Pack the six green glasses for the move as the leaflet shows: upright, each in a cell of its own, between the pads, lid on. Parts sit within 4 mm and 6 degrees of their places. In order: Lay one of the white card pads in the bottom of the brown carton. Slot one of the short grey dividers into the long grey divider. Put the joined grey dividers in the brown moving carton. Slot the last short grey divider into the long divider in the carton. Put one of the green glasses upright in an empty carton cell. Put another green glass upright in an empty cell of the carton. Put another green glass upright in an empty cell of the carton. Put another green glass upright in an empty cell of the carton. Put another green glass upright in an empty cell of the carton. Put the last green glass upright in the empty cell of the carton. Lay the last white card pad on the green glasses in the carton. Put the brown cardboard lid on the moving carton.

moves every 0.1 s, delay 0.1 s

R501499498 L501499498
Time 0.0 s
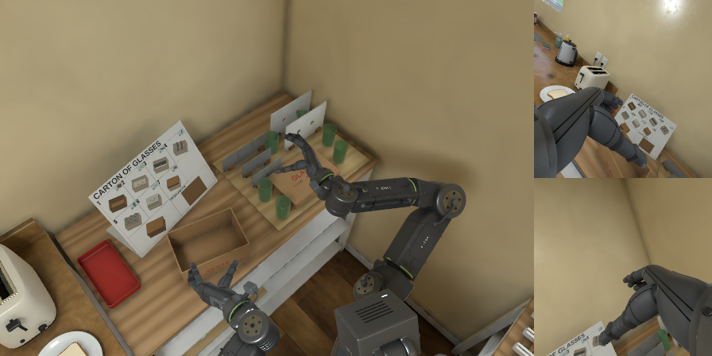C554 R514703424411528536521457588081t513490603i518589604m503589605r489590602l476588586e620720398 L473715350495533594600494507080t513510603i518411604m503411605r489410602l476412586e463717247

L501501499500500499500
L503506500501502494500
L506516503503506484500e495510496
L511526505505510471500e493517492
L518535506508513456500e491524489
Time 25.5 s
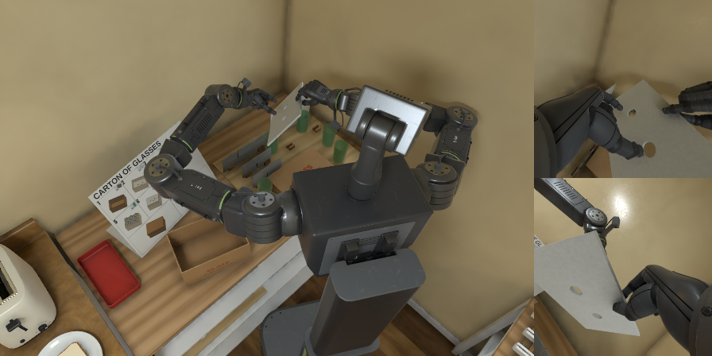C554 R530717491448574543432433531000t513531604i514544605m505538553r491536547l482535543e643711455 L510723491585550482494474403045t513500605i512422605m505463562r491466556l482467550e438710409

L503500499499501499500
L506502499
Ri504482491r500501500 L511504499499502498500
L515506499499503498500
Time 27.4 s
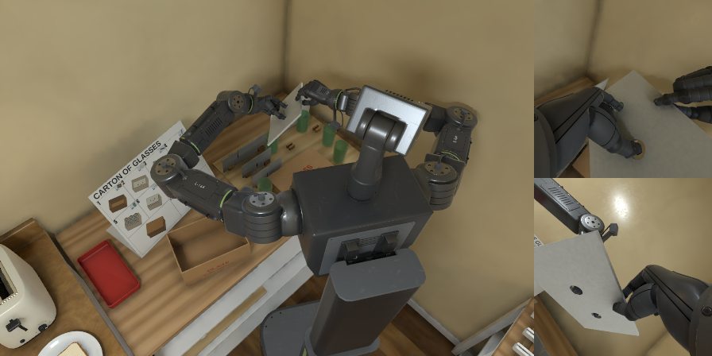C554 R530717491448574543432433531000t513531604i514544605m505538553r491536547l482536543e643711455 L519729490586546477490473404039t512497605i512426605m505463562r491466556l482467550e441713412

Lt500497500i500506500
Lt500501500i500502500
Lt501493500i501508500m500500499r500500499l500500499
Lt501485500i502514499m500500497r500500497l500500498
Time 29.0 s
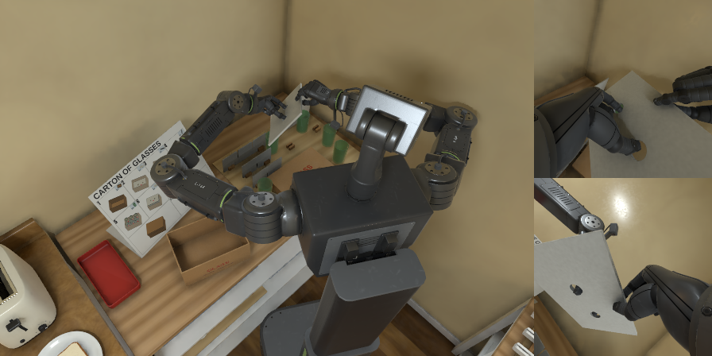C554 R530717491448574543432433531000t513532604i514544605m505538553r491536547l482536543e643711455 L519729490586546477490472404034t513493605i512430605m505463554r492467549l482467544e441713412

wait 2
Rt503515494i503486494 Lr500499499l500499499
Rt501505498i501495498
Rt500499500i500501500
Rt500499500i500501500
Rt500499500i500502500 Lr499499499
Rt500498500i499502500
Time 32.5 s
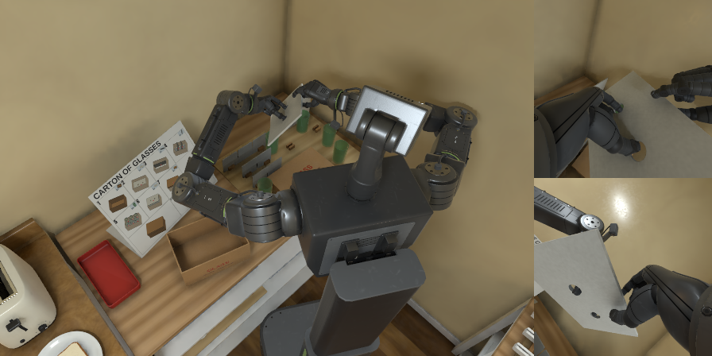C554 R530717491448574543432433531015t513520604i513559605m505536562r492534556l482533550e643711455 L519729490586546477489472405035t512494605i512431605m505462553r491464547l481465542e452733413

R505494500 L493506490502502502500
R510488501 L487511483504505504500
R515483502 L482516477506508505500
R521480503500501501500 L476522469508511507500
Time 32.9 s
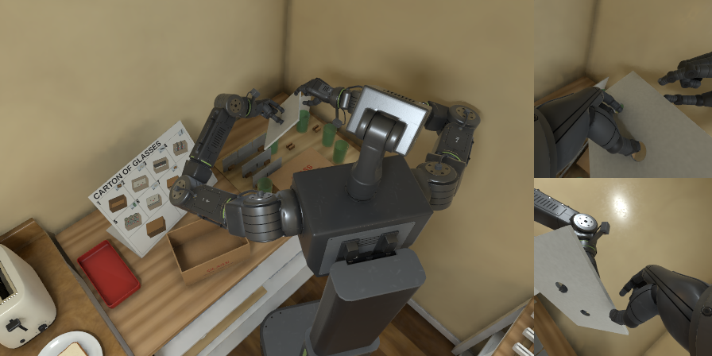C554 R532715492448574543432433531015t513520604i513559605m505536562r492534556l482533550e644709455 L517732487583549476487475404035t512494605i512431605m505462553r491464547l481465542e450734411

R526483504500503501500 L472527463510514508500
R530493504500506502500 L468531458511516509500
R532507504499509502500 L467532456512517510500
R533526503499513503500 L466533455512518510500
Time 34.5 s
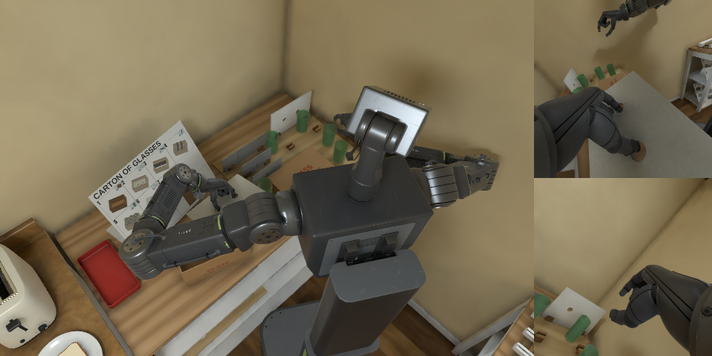C554 R567751496467570563468429563015t513520604i513559605m505536562r492534556l482533550e660731429 L469777430529592472425503434035t512494605i512431605m505462553r491464547l481465542e430720359

L468532456511516510500
L472528460510515509500e498477487
L477524466508513508500e503494483
L482518474506510506500
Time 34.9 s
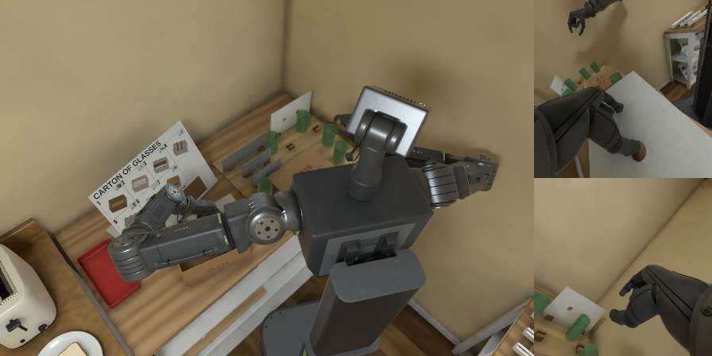C554 R567751496468570563468429563015t513520604i513559605m505536562r492534556l482533550e660732429 L458788417515597481414503449035t512494605i512431605m505462553r491464547l481465542e428709353

L487512481504507505500
L493506489
hold
hold
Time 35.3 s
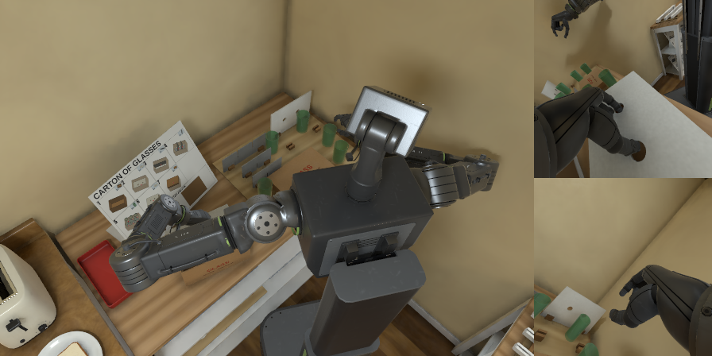C554 R567751496468570563468429563015t513520604i513559605m505536562r492534556l482533550e660732429 L453792411508599485410501456035t512494605i512431605m505462553r491464547l481465542e429710348

hold
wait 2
L502499499502500500500
L502500500503501500500
L504500502505502500500
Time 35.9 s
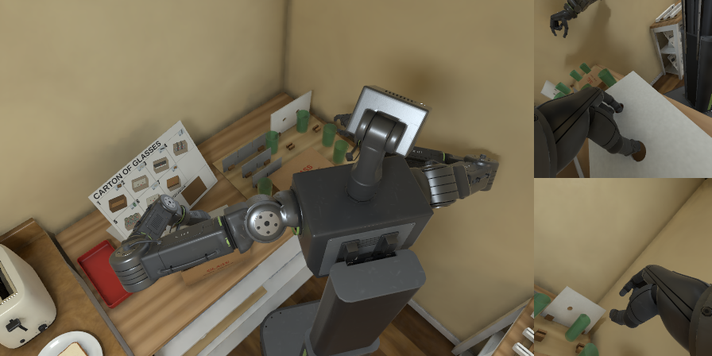C554 R567751496468570563468429563015t513520604i513559605m505536562r492534556l482533550e660732429 L453792411508599485410501456035t512494605i512431605m505462553r491464547l481465542e430710348

L504500503506502499500
L504500503506502499500
L503501502505502499500
L503504501
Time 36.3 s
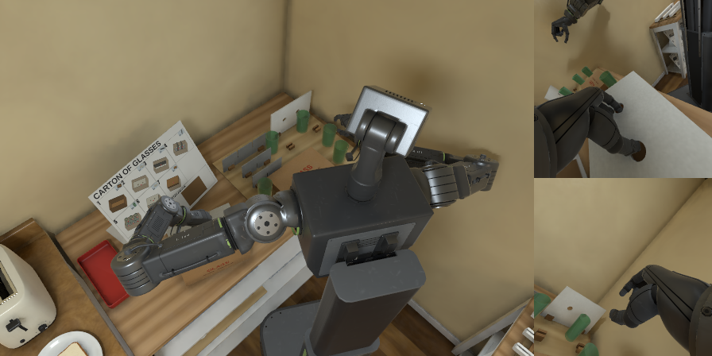C554 R567751496468570563468429563015t513520604i513559605m505536562r492534556l482533550e660732429 L454793412509599491409504458035t512494605i512431605m505462553r491464547l481465542e430712346

L502507499502501500500
L501509499
L501510499e500504503
L500507498
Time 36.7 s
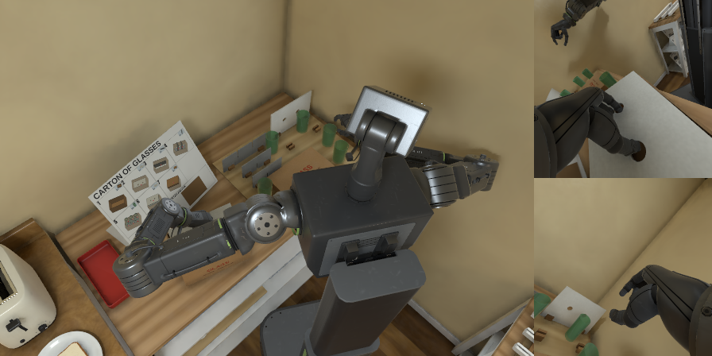C554 R567751496468570563468429563015t513520604i513559605m505536562r492534556l482533550e660732429 L455795413509599494409506459035t512494605i512431605m505462553r491464547l481465542e431714346

L500503496
L499500494
L499499493
L499500494499500500500
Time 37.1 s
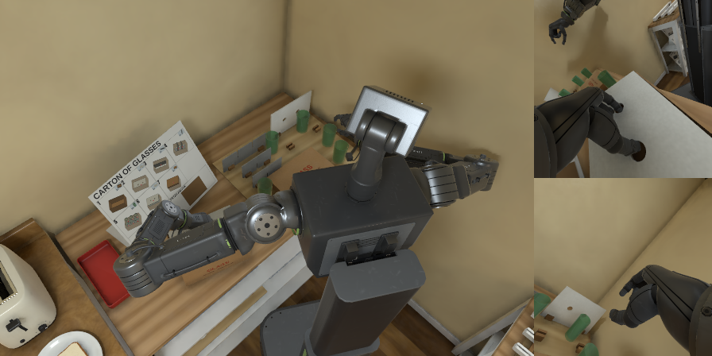C554 R567751496468570563468429563015t513520604i513559605m505536562r492534556l482533550e660732429 L454797412509599494409506459035t512494605i512431605m505462553r491464547l481465542e431715346

L499501495
L500503497497500501500
L501504499496500501500
L501505501495500501500
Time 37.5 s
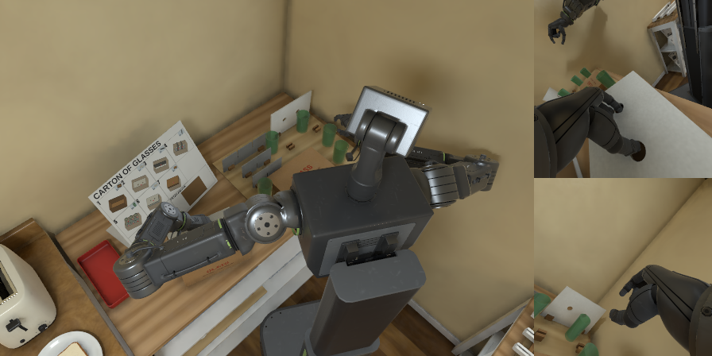C554 R567751496468570563468429563015t513520604i513559605m505536562r492534556l482533550e660732429 L454797411509599493409505459035t512494605i512431605m505462553r491464547l481465542e431714346

L500506501495500501500
L501507501495500501500
L502509501
L502511501
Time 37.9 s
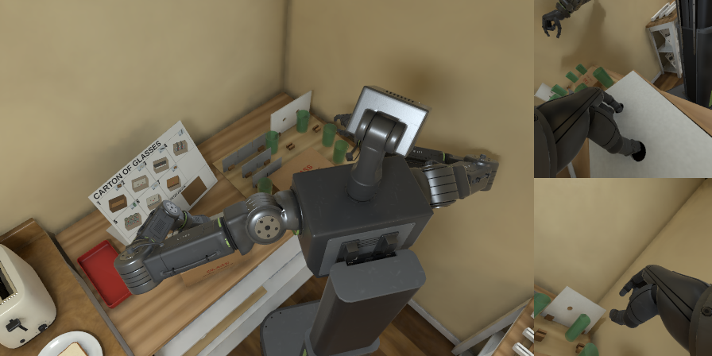C554 R567751496468570563468429563015t513520604i513559605m505536562r492534556l482533550e660732429 L454800411508599487409502459035t512494605i512431605m505462553r491464547l481465542e431716349

L501512501
L501518501
L501524500
L501529500500500500500
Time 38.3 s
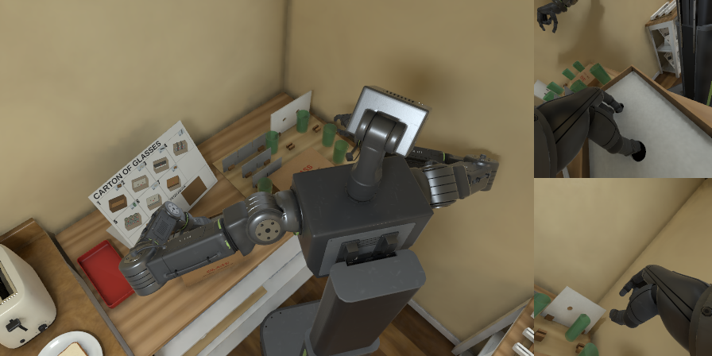C554 R567751496468570563468429563015t513520604i513559605m505536562r492534556l482533550e660732429 L454804411508599485409501459035t512494605i512431605m505462553r491464547l481465542e432721349

L501531500
L501532500
L502530500
L502525499
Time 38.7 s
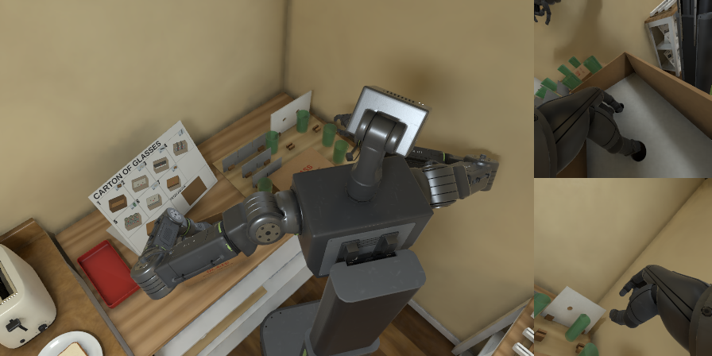C554 R567751496468570563468429563015t513520604i513559605m505536562r492534556l482533550e660732429 L454815412508599485409501459035t512494605i512431605m505462553r491464547l481465542e437731351

L501519499
L501513499
L500508499
hold
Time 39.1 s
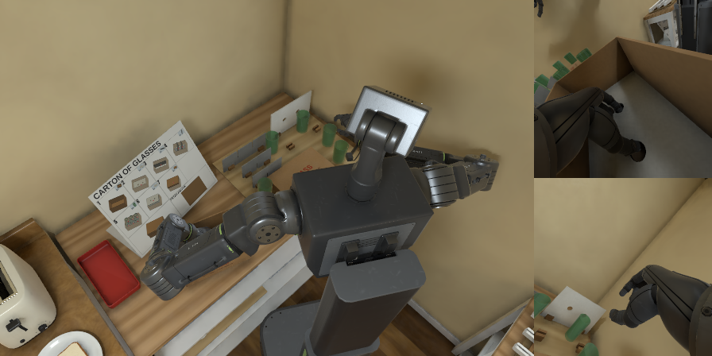C554 R567751496468570563468429563015t513520604i513559605m505536562r492534556l482533550e660732429 L454822412508599485409501459035t512494605i512431605m505462553r491464547l481465542e440737352

hold
hold
Lt502486499i502514498
Lt501495500i501505500
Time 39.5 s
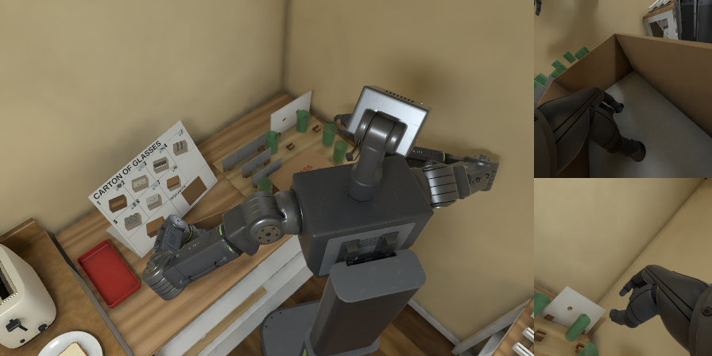C554 R567751496468570563468429563015t513520604i513559605m505536562r492534556l482533550e660732429 L454823412508599485409501459035t512494605i512431605m505462553r491464547l481465542e440738353

Lt500501500i500499500
Lt499501500i499498500
Lt499502500i499498500
Lt500502500i500498500
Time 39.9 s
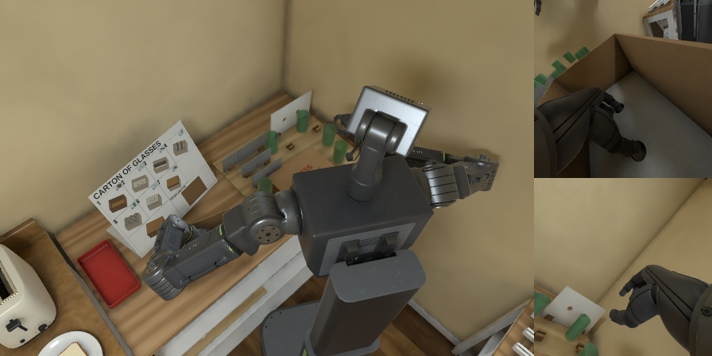C554 R567751496468570563468429563015t513520604i513559605m505536562r492534556l482533550e660732429 L454823412508599485409501459037t512496605i512429605m505462553r491464547l481465542e440738353

Lt500505500i500493500m500500501r500501501l500500501
Lt501504500m500501505r501502503l501502502
Lt501502500m500502506r500501505l500501503
Li501499500m500501506l501501505
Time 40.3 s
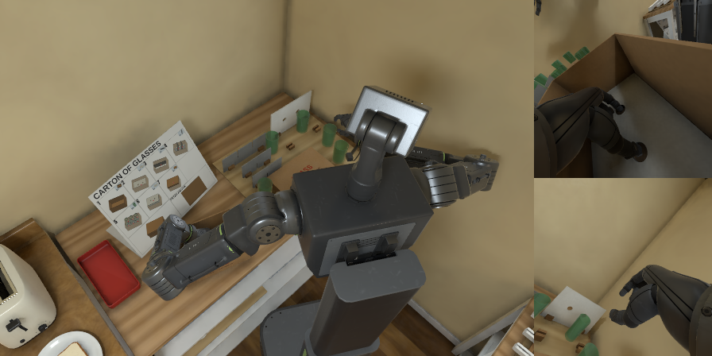C554 R567751496468570563468429563015t513520604i513559605m505536562r492534556l482533550e660732429 L454823412508599485409501459044t512500605i512423605m505463554r491465548l481466543e440738353

Lm500500505r500500502
L501499500r500499503
L501498500l500501502
L501497499m500500501l500500501
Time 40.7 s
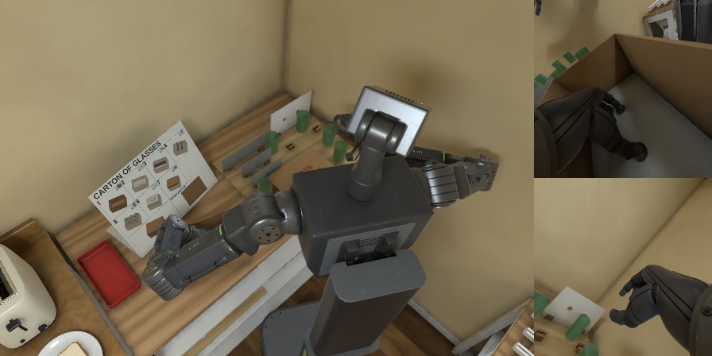C554 R567751496468570563468429563015t513520604i513559605m505536562r492534556l482533550e660732429 L454823412508599485409501459044t513500605i513422605m505464561r492466552l482467548e440738353

L500496499m500500501r500500502l500500501
Ll500500501
hold
L501499499r500501501
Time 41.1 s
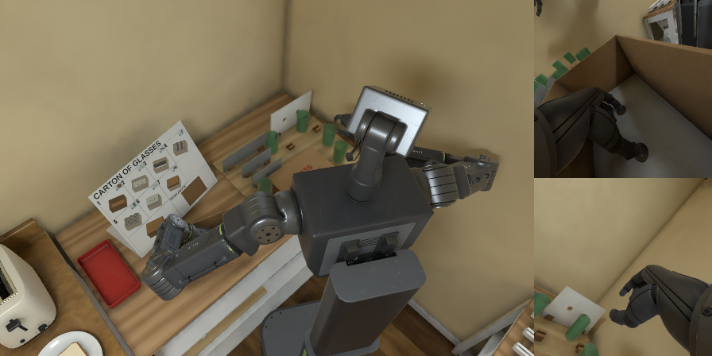C554 R567751496468570563468429563015t513520604i513559605m505536562r492534556l482533550e660732429 L454822412508599485409501459044t513500605i513422605m505464562r492465555l482467549e440737352

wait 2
L501496499
L501492499
L501486499e492488499
L500480499
